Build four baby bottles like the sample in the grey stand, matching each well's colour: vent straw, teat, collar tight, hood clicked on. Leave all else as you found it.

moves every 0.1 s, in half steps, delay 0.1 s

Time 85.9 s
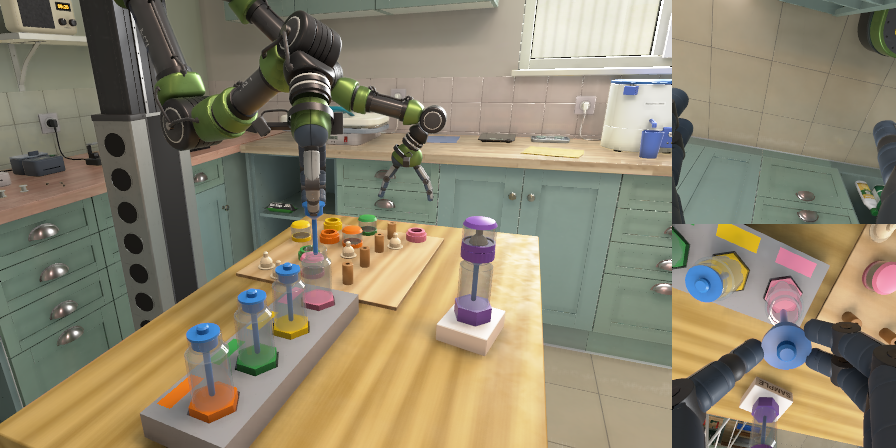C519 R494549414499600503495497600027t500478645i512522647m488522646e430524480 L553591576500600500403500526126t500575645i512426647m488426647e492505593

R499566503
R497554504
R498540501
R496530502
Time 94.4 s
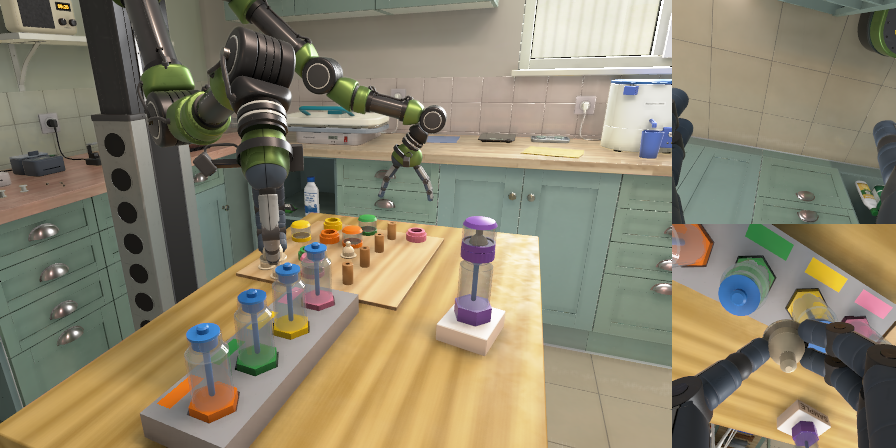C519 R480554383500600504486496599019t500482645i512519647m488518647e427520465 L553591576500600500403500526126t500575645i512426647m488426647e492505593

R438498388501520502500
R444504401500518500500
R455512422498514501500
R467520445498510501500
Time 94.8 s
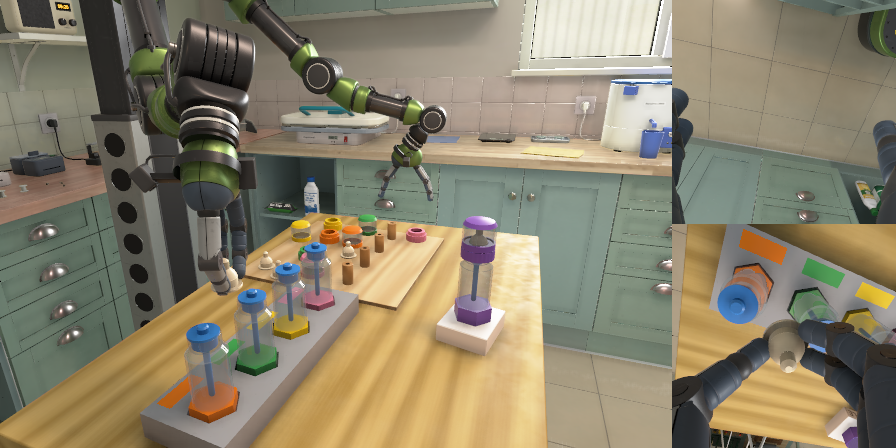C519 R470554363500600505498495600019t500482645i512519647m488518647e428512452 L553591576500600500403500526126t500575645i512426647m488426647e492505593

R482518469
R491512487
hold
R496500502
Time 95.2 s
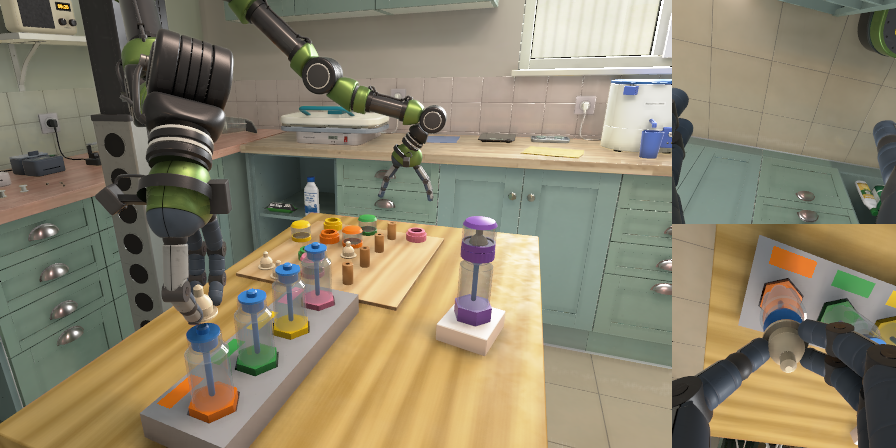C519 R466558355500600505503495600019t500482645i512519647m488518647e427508447 L553591576500600500403500526126t500575645i512426647m488426647e492505593

hold
hold
hold
hold
R500496504
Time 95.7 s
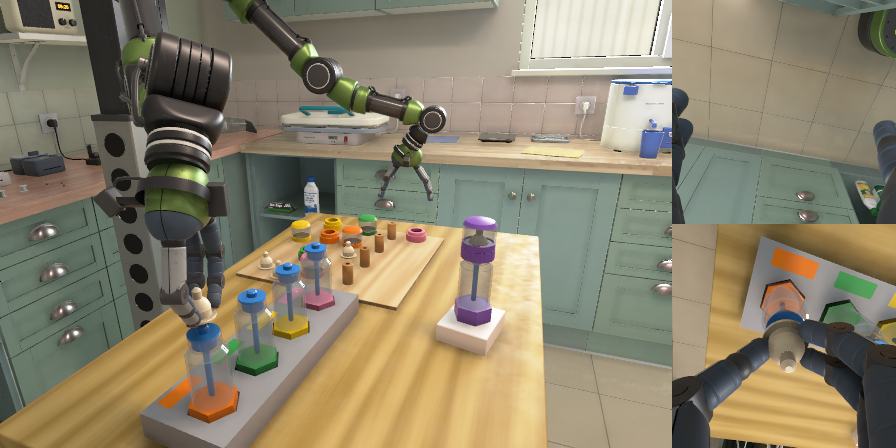C519 R466558355500600505503495600019t500482645i512519647m488518647e427509447 L553591576500600500403500526126t500575645i512426647m488426647e492505593

R501496506
hold
hold
hold
R497506504499500498500
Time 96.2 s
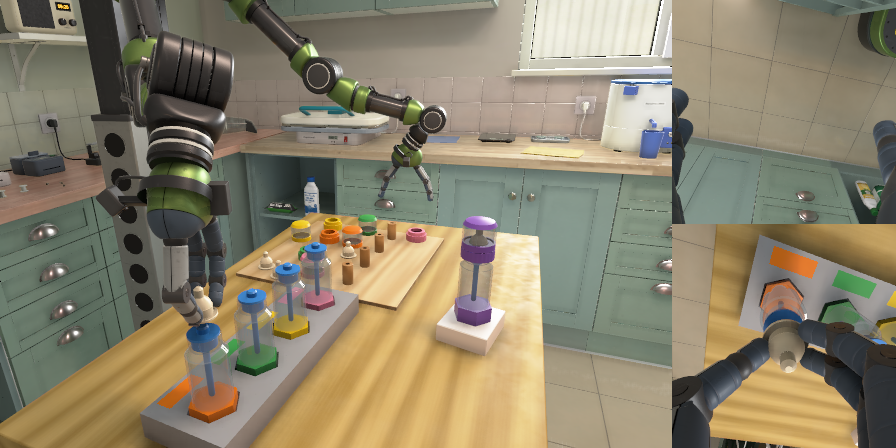C519 R466558355500600505503495600019t500482645i512519647m488518647e427509448 L553591576500600500403500526126t500575645i512426647m488426647e492505593

R497514504
R497520504
R499520503
R499516503
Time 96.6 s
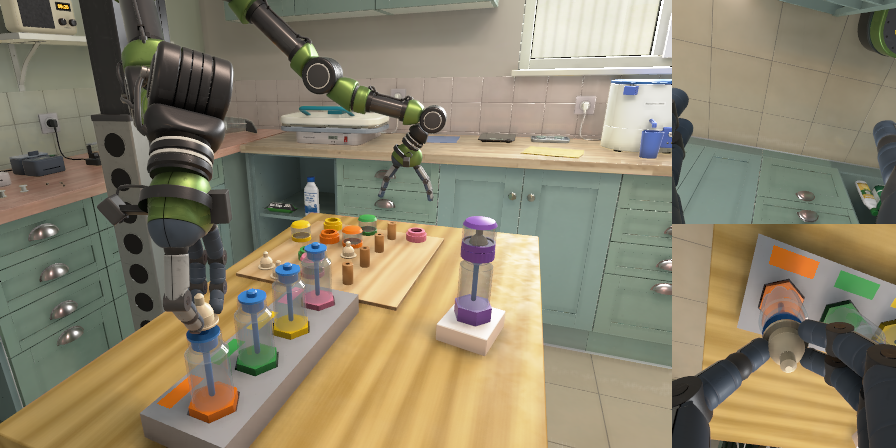C519 R466561356500600505503495600019t500482645i512519647m488518647e427509448 L553591576500600500403500526126t500575645i512426647m488426647e492505593

R499510503499500498500
hold
R497500504
hold
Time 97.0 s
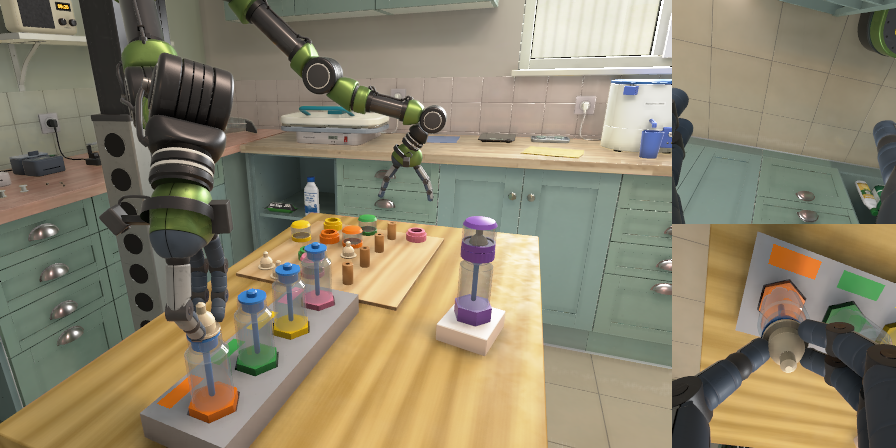C519 R466563356501600504503496600019t500482645i512519647m488518647e427510448 L553591576500600500403500526126t500575645i512426647m488426647e492505593

hold
Rt500504499i500496499m500496499
R499496503t500499500i500499500m500499500
R499494503t500498500i500502500m500502500
R499492503t500497500i500503500m500503500
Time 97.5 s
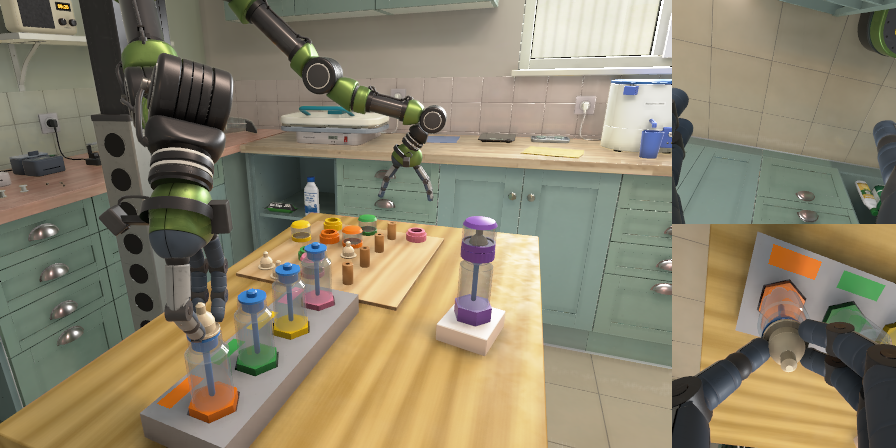C519 R466562356501600504503496600020t500481645i512519647m488519647e427510448 L553591576500600500403500526126t500575645i512426647m488426647e492505593

R499482503t500496500i500505500m500505500
R498470505t500495500i500505500m500506500
R500450509m500504499
R504436516500498500500t500497500m500502499
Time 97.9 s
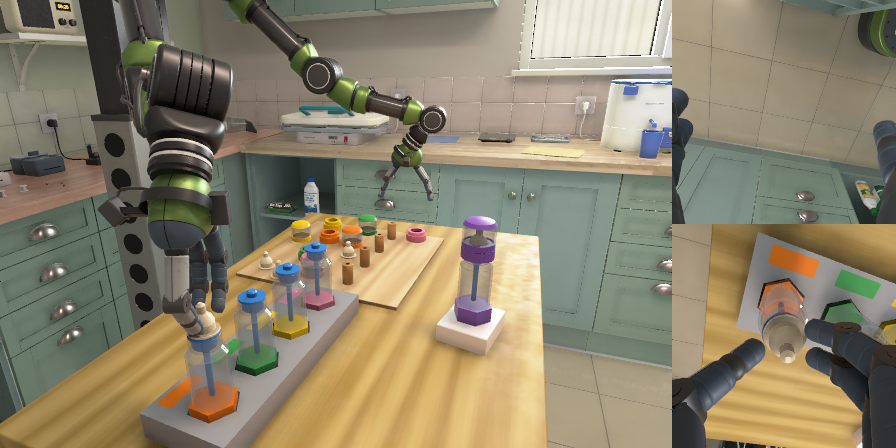C519 R466558356501600504503496600031t500476645i512524647m488524647e427510448 L553591576500600500403500526126t500575645i512426647m488426647e492505593

R509430534500496500500
R515434555500492500500
R523448580500488500500
R533466602500484500500
